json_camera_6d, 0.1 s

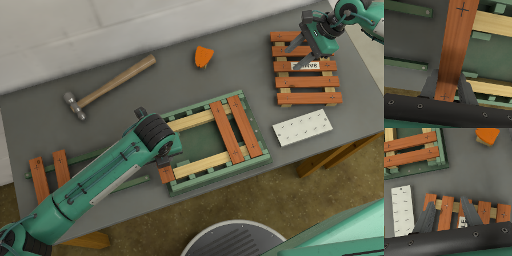R 289 -199 1039, -47 44 76, -32 -89 32, 48. L -83 87 1010, 0 35 94, 95 -30 11, 35. Base. Camera 1060, 0 -34 -94
{"right": {"position": [0.289, -0.199, 1.039], "rotation": [-0.823, 0.093, -0.561, -0.320, -0.891, 0.322], "gripper": 0.048}, "left": {"position": [-0.083, 0.087, 1.010], "rotation": [-0.317, -0.888, 0.334, 0.948, -0.296, 0.115], "gripper": 0.035}, "base": [0.000, 0.000, 0.000]}

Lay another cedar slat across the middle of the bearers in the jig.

{"right": {"position": [0.289, -0.199, 1.039], "rotation": [-0.822, 0.092, -0.562, -0.320, -0.891, 0.322], "gripper": 0.048}, "left": {"position": [-0.033, 0.072, 1.015], "rotation": [-0.316, -0.889, 0.331, 0.949, -0.296, 0.112], "gripper": 0.025}, "base": [0.000, 0.000, 0.000]}
